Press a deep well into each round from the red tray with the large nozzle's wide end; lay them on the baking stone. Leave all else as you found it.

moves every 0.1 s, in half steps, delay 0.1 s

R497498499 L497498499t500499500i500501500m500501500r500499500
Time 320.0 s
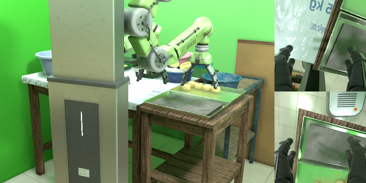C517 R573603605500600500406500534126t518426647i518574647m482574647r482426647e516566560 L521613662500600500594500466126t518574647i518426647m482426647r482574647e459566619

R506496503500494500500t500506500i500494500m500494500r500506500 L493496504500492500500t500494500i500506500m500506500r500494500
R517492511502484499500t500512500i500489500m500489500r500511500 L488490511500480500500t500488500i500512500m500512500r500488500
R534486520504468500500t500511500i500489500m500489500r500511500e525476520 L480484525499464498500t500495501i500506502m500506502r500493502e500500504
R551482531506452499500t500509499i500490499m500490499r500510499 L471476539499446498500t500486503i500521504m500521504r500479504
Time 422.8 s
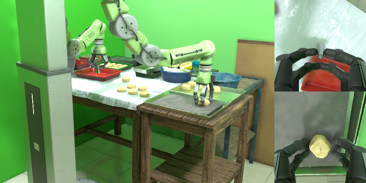C517 R583630630500600500559500581060t518462647i518538646m482538646r482462646e512569600 L442616737500600500402500519013t518515631i518486631m482494631r482505631e411574670

R491464505t500499500
R477468513r500499500
R453476526
R430484539
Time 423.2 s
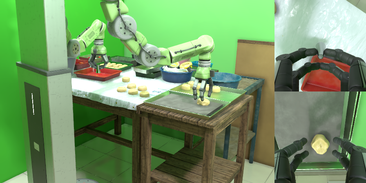C517 R580624632501600500559500581061t518461647i518539646m482539646r482462646e509570600 L442616737500600500402500519013t518515631i518486631m482494631r482505631e411574670

R414492547
R408496553
R406498554
R406500554
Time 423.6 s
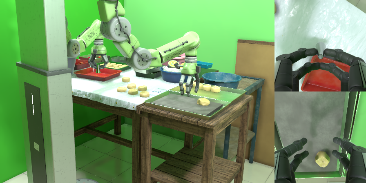C517 R562622643501600499559500581062t518461647i518539646m482539646r482461646e497574601 L442616737500600500402500519013t518515631i518486631m482494631r482505631e411574670

R408502553
R405502552
R405502552
R406500554
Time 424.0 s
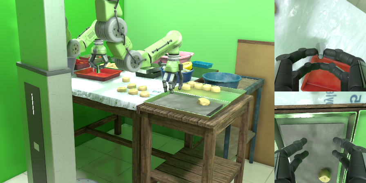C517 R542623655501600499559500581062t518461647i518539646m482539646r482461646e488577601 L442616737500600500402500519013t518515631i518486631m482494631r482505631e411574670

R408500553
R408500553
R412502548
R421502543
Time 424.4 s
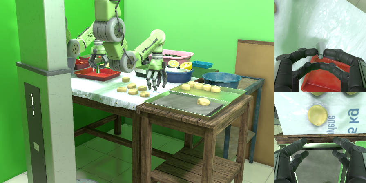C517 R523623666501600499559500581062t518461647i518539646m482539646r482461646e483578603 L442616737500600500402500519013t518515631i518486631m482494631r482505631e411574670

R440500533
R461498521
R482498510
hold
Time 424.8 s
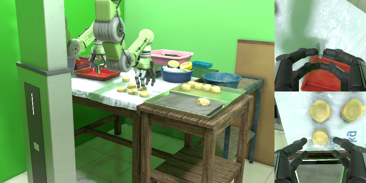C517 R511623673501600499559500581062t518461647i518539646m482539646r482461646e481577604 L442616737500600500402500519013t518515631i518486631m482494631r482505631e411574670

R499500498501500502500
hold
R501500497t500503500i500497500m500497500r500503500
R501510497i500496500m500496500r500504500
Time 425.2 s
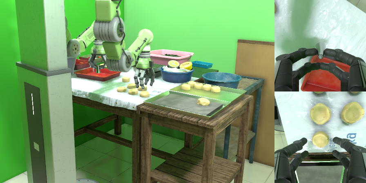C517 R511623673500600500559500581061t518462647i518538646m482538646r482461646e481578604 L442616737500600500402500519013t518515631i518486631m482494631r482505631e411574670

R499524498t500504500i500494500m500494500r500506500
R500534500t500501500i500498500m500498500r500502500
R500538500
R499534498i500501500m500501500r500499500
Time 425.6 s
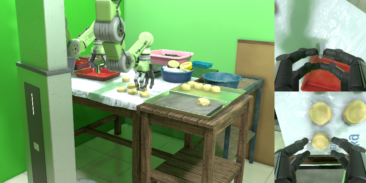C517 R511630673500600499559501581054t518465647i518534646m482534646r482466646e481578604 L442616737500600500402500519013t518515631i518486631m482494631r482505631e411574670

R499530498t500503500i500497500m500497500r500503500
R499524498t500509500i500491500m500491500r500509500
R499520498t500501500i500498500m500498500r500502500
R498512496t500504499i500494499m500494499r500506499
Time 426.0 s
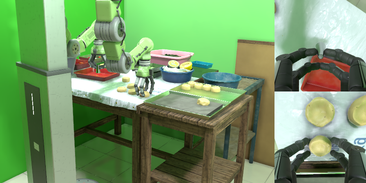C517 R511636674500600499559500581044t518470647i518530647m482530647r482470647e480579603 L442616737500600500402500519013t518515631i518486631m482494631r482505631e411574670

Rt500504500i500497500m500496500r500504500
Rt500505500i500495500
Rt500504500m500496500r500504500
hold
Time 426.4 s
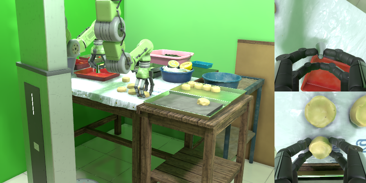C517 R511636673500600500559500581039t518473647i518527646m482528647r482472647e480579603 L442616737500600500402500519013t518515631i518486631m482494631r482505631e411574670

Rt500504499i500495499m500494499r500506499
Ri500495499
Ri500495499
Rt500503499i500496499m500495499r500504499
Ri500496499r500504499
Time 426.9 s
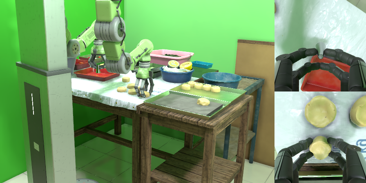C517 R511636673500600500559500581030t518477646i518523645m482523646r482477646e480579603 L442616737500600500402500519013t518515631i518486631m482494631r482505631e411574670

Rt500502500
Rt500502500
hold
R502498499t500502500i500497500m500497500r500504500
R502484499
R499470498t500502500i500497500m500497500
R499462498
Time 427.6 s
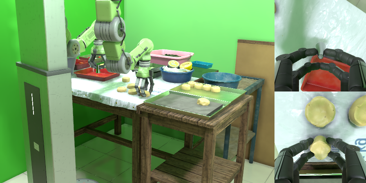C517 R511633673500600500559500581028t518478646i518522646m482522646r482478646e480579603 L442616737500600500402500519013t518515631i518486631m482494631r482505631e411574670

R499464498i500499500r500501500
R499478498m500499500
hold
hold
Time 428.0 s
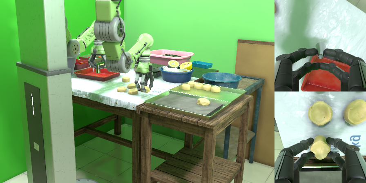C517 R511629673500600500559500581028t518478646i518522646m482522646r482478646e480578604 L442616737500600500402500519013t518515631i518486631m482494631r482505631e411574670

hold
Rt500500501
Ri500500501r500501500
R501498497
Ri500499500
Rt500502499
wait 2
R509488488
R520480475
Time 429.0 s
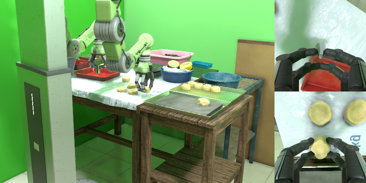C517 R511629673500600499559500581027t518479646i518522647m482522646r482478646e481578603 L442616737500600500402500519013t518515631i518486631m482494631r482505631e411574670

R543482453
R562488434
R574494423
R578498418
